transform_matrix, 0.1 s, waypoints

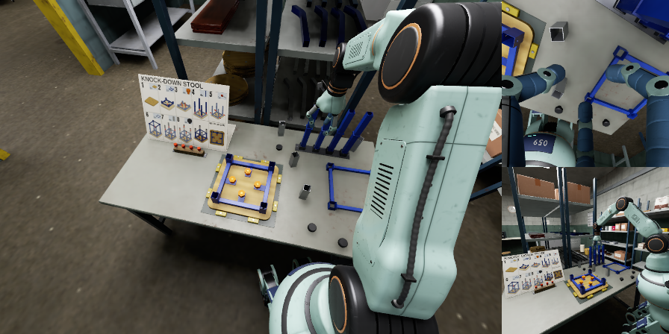R 502 -185 264, -2 0 -100, -45 -89 0, 50, tips 0 -33 147, 28 17 146, -29 16 147. Base. Camera 42 195 783, 54 -12 -84, -21 -98 0
matrix: 0.893 -0.450 -0.018 0.502 -0.450 -0.893 0.003 -0.185 -0.017 0.005 -1.000 0.264; gripper: 0.050; thumb: 0.000 -0.033 0.147; index: 0.028 0.017 0.146; middle: -0.029 0.016 0.147
base: 0.000 0.000 0.000

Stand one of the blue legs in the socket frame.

matrix: 0.889 -0.457 -0.024 0.535 -0.457 -0.889 0.005 -0.192 -0.024 0.007 -1.000 0.293; thumb: 0.000 -0.032 0.147; middle: -0.029 0.017 0.147
base: 0.001 -0.001 0.000
